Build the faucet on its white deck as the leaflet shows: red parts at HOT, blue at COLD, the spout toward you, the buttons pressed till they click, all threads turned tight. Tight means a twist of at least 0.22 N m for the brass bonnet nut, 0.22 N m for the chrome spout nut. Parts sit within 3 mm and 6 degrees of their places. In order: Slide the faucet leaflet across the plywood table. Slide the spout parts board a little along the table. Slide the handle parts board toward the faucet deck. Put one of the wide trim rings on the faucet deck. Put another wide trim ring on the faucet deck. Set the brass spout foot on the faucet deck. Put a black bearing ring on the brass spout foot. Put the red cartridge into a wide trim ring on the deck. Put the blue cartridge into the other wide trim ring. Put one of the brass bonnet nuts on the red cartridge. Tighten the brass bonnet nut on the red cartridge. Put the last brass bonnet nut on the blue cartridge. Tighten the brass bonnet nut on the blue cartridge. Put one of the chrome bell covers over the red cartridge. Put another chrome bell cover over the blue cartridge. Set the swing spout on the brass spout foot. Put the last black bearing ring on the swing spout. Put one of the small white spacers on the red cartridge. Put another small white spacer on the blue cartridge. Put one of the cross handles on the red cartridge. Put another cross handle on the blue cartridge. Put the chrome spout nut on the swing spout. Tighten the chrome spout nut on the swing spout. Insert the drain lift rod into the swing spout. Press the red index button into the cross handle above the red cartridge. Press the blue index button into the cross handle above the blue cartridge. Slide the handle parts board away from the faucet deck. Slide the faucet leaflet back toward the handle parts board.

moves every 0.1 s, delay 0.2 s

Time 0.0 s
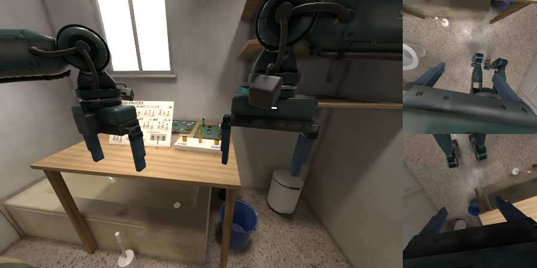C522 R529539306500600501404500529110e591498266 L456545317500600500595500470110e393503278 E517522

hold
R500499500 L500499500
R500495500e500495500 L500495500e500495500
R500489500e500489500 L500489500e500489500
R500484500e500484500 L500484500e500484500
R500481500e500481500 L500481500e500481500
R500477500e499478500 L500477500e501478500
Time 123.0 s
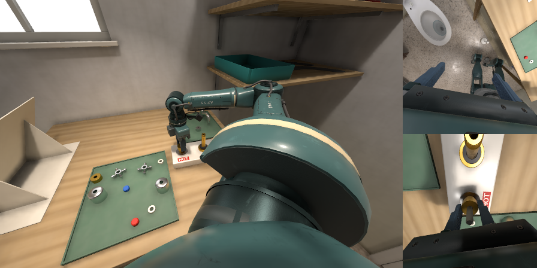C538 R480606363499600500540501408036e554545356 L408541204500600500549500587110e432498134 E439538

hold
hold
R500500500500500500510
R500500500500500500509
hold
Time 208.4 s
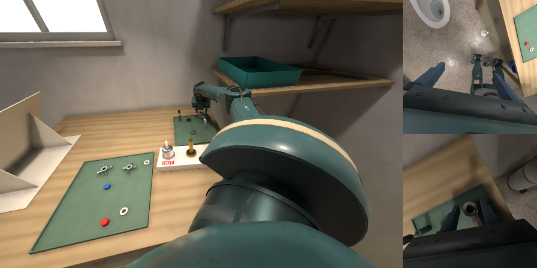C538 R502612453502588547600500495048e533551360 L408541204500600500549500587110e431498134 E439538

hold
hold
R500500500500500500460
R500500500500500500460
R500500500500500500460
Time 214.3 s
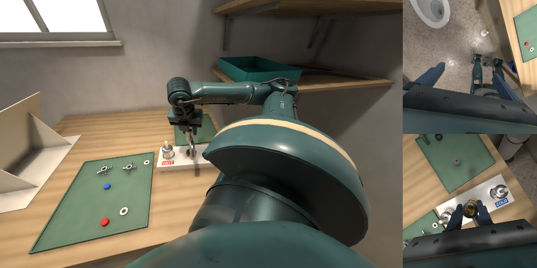C538 R491585363506591540599500485032e561543353 L408541204500600500549500587110e431498134 E439538

R500499502
R499499502
R498499501
R498499500
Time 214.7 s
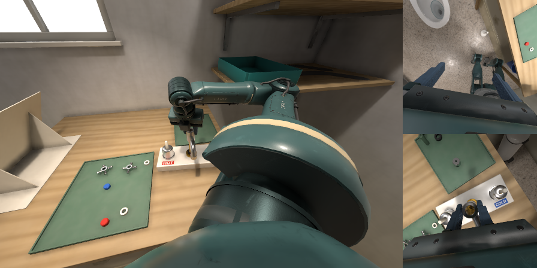C538 R491585363506591540599500485032e562542352 L408541204500600500549500587110e431498134 E439538

R499500499
R500501499
R501501499
R501501499
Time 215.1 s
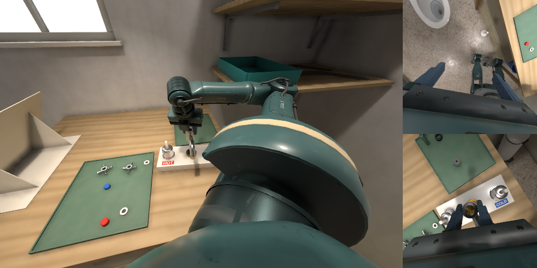C538 R491585363506591540599500485032e561543353 L408541204500600500549500587110e431498134 E439538

R500501499
hold
hold
hold
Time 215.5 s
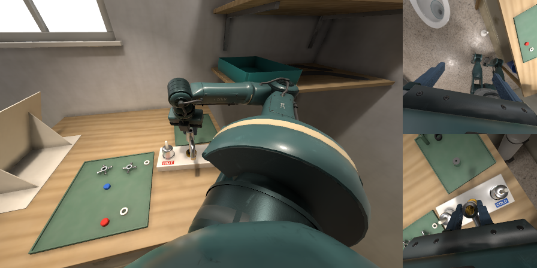C538 R491585363506591540599500485032e562543352 L408541204500600500549500587110e431498134 E439538

R500504500
R500508500
R500506499
hold
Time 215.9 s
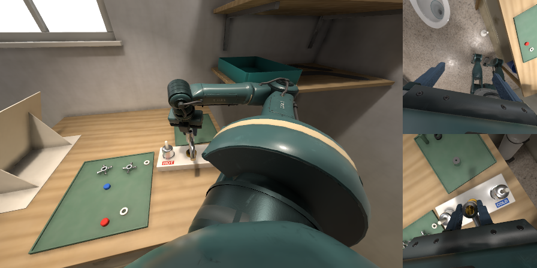C538 R491587363506591540599500485032e562543352 L408541204500600500549500587110e431498134 E439538

hold
R500502500
R500501501
R500501500
R499501500
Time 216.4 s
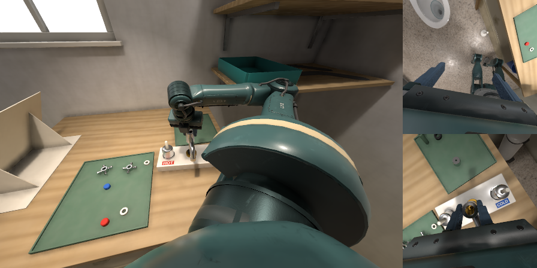C538 R491587363506591541599500485032e561543353 L408541204500600500549500587110e431498134 E439538

R499501499
R500501498
R501501499
hold
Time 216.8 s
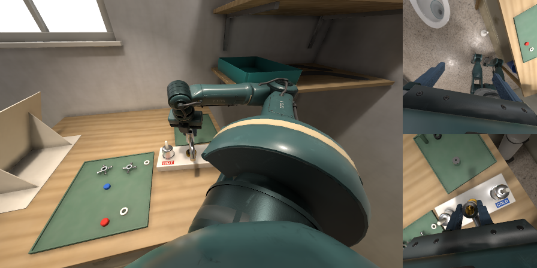C538 R491587363506591540599500485032e561543353 L408541204500600500549500587110e431498134 E439538

R501501501
R501501502
R500501502
R498499501
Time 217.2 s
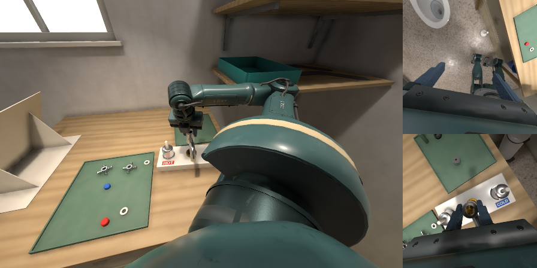C538 R491587363506591540599501485032e562543352 L408541204500600500549500587110e431498134 E439538

R498498499
R498499498
R500499498
R501499498
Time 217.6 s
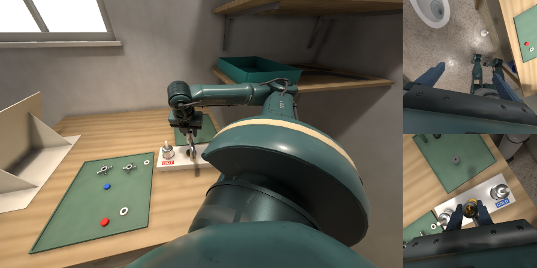C538 R491587363506591540599500485032e561543353 L408541204500600500549500587110e431498134 E439538

R502499500
hold
R500501501
R499502500
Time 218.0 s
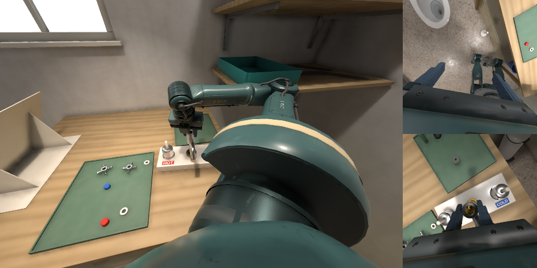C538 R491587363506591540599500485032e562543352 L408541204500600500549500587110e431498134 E439538

R499501500
hold
hold
R499509499
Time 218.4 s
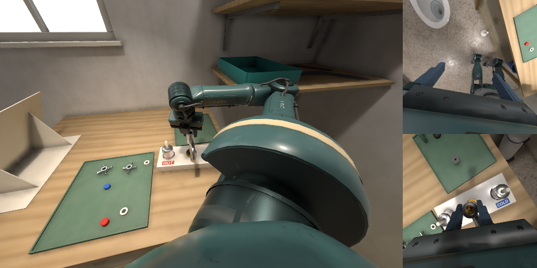C538 R491588363506591540599500485032e562543352 L408541204500600500549500587110e431498134 E439538

R500519499
R500524500
R500524500
R500519500
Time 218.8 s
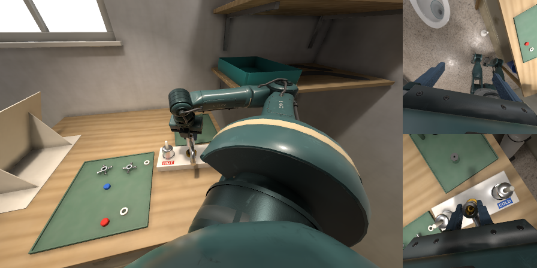C538 R491593363506591540599500485032e562543352 L408541204500600500549500587110e431498134 E439538

R500514500
R500507499
hold
hold
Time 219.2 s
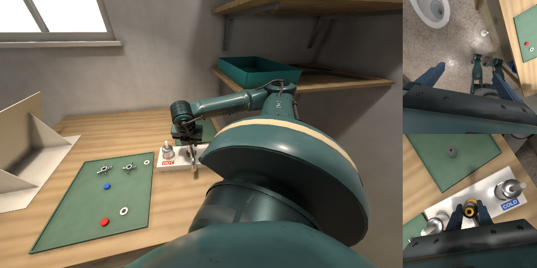C538 R491601363506591540599500485032e561544353 L408541204500600500549500587110e431498134 E439538

R500500500500500500510
hold
hold
hold
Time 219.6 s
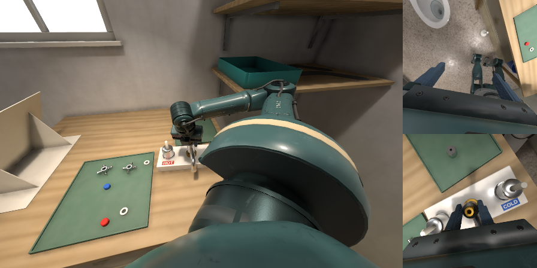C538 R491601363506591541599500485039e561544353 L408541204500600500549500587110e431498134 E439538

R500498500
R500485500
R500473504500500500504
R498475520500498500500
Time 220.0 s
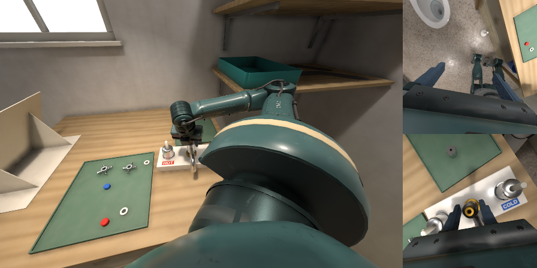C538 R491600363506591540599500485042e561544353 L408541204500600500549500587110e431498134 E439538

R496485538501495500500
R494496549501494500500
R494504552502494500500
R494508552502493500500
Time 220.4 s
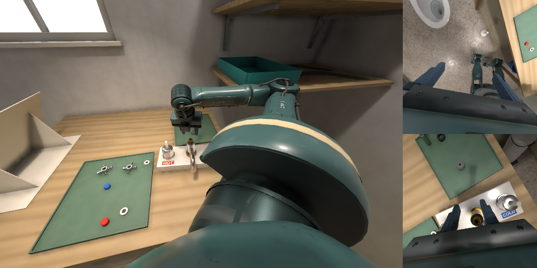C538 R490591374504591541599501489046e563543352 L408541204500600500549500587110e431498134 E439538

R494509551502493500500
R493509552502494500500
R493509552502494500500
R493508552502493500500
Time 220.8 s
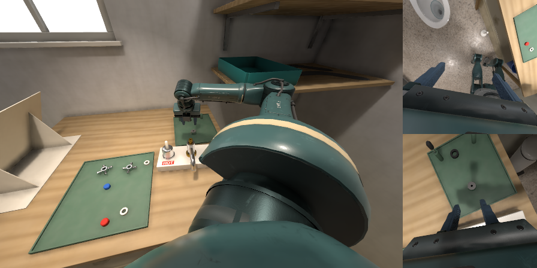C538 R487595397500590543600500499046e560543353 L408541204500600500549500587110e431498134 E439538

R493508551502493500500
R493509551502493500500e478503509
R493510552502493501500
R493509552502494501500
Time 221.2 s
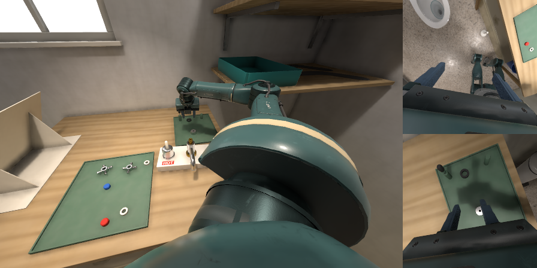C538 R484598419496590544600500509046e552546356 L408541204500600500549500587110e431498134 E439538

R494511549502494500500
R494514541502495500500
R496516531502496500500
R497511517
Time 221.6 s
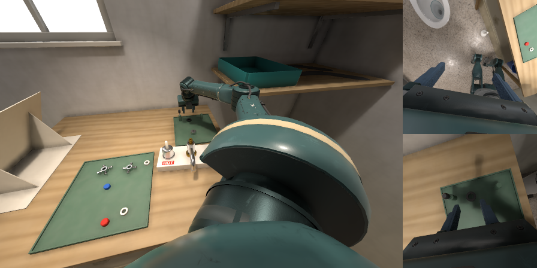C538 R482602441492589546598500518046e539548360 L408541204500600500549500587110e431498134 E439538

hold
hold
hold
R500501500
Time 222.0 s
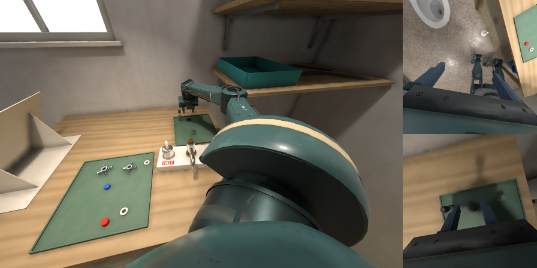C538 R481606447490588546598500520046e530551361 L408541204500600500549500587110e431498134 E439538

hold
hold
hold
R500510501
R500521501
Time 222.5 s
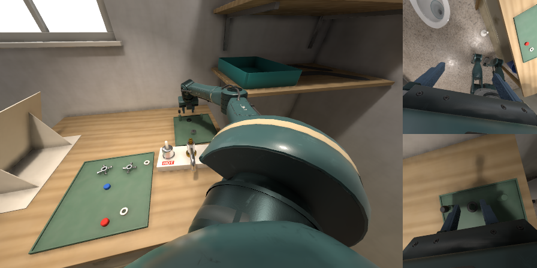C538 R481606447490588547598500520046e530551361 L408541204500600500549500587110e431498134 E439538

R500527501
R500526501
R499521500
R500514499
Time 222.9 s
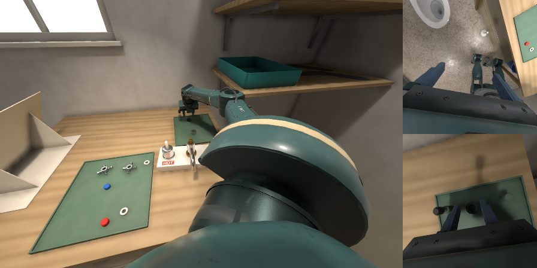C538 R481614447491588547598500520046e528554360 L408541204500600500549500587110e431498134 E439538

R500507499
hold
hold
hold
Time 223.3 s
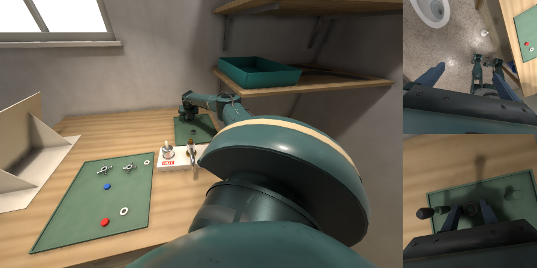C538 R481620447491588547598500520046e526557360 L408541204500600500549500587110e431498134 E439538

R500500500500500500460
R500500500500500500460
R500500500500500500460
R500500500500500500467
hold
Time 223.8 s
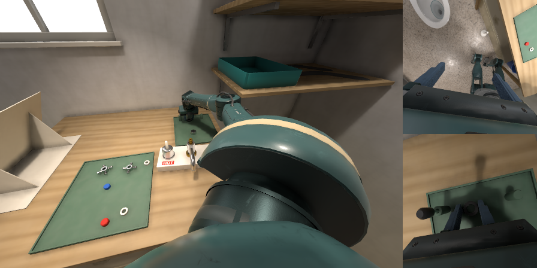C538 R481620447491588547598500520033e526557360 L408541204500600500549500587110e431498134 E439538

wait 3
R501487493500497500500
R501475485500494500500
R504472472500490500500
R504476459499485500500
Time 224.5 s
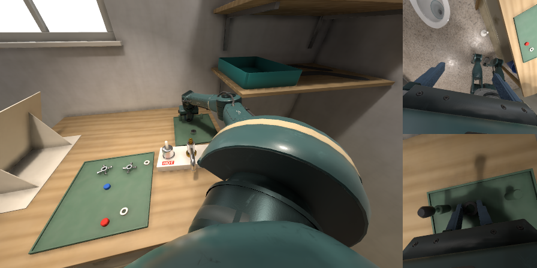C538 R481618446490588547598500522031e529555360 L408541204500600500549500587110e432498134 E439538

R505480453499483500500
R504483451499483500500
R504484450499482500500
R504484450499482500500
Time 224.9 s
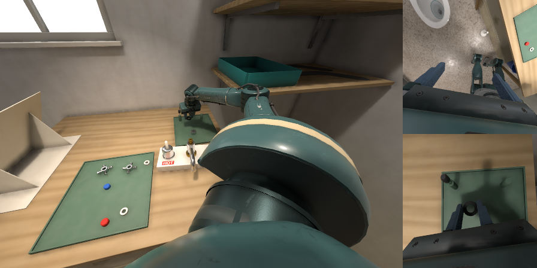C538 R482607431481588544591499541031e549548357 L408541204500600500549500587110e431498134 E439538

R505484450499482500500
R505484451499482500500
R504484450499482500500e528492482
R504484450499482500500
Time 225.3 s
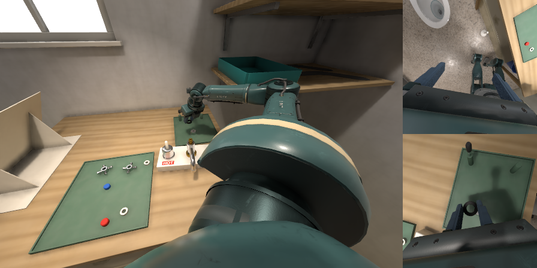C538 R484600409470588538578499563031e565542351 L408541204500600500549500587110e431498134 E439538

R505483450499482500500
R505483450500482500500
R505484450500482500500
R505486452499483500500e519498481
